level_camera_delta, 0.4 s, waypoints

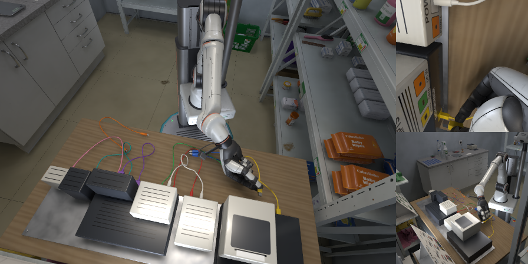R 256 699 246, 76 6 -64, -2 100 6, 0, tips 21 53 176, 23 80 178, 9 64 89, -14 61 80, -31 60 72. Base. Camera 810, 5 82 57, 100 -5 0

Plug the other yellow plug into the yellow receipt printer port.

R500500498500500500500t501514496i503484494m500499500r500500500l500500500 B500500500
